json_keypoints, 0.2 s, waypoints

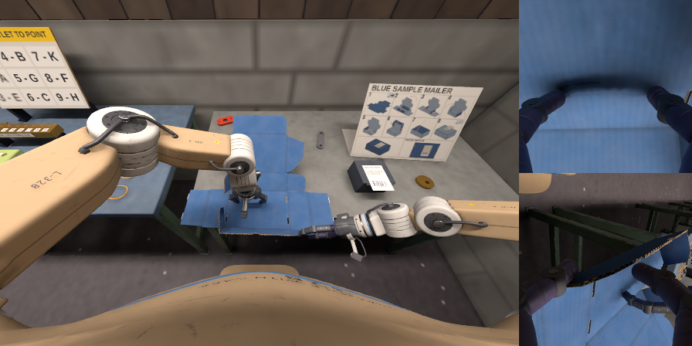R 248 -154 852, 2 79 -61, -7 61 79, 47, tips 0 -32 146, 0 31 146. L 382 37 819, 18 -1 -98, 3 100 -1, 73, tips 0 45 146, 0 -44 147. Base. Head 0 54. Camera 88 -2 1412, 58 0 -81, 0 -100 0
{"right": {"points": [245.3, -248.6, 925.5, 250.3, -173.9, 825.9, 245.8, -133.2, 878.6], "thumb": [0.0, -32.1, 146.0], "index": [0.0, 31.3, 146.2]}, "left": {"points": [360.4, 38.5, 936.7, 383.2, 83.1, 818.2, 380.8, -9.5, 819.2], "thumb": [0.0, 45.2, 146.2], "index": [0.0, -44.0, 146.6]}, "base": [0.0, 0.0, 0.000], "head": [-0.001, 0.948]}

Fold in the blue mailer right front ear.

{"right": {"points": [281.2, -232.9, 943.9, 285.9, -159.1, 843.6, 282.4, -117.9, 896.1], "thumb": [0.0, -32.2, 145.8], "index": [0.0, 31.3, 146.4]}, "left": {"points": [359.8, 38.6, 928.5, 382.2, 83.4, 810.0, 379.7, -9.5, 810.8], "thumb": [0.0, 41.7, 146.0], "index": [0.0, -47.7, 147.7]}, "base": [-0.1, 0.0, 0.000]}
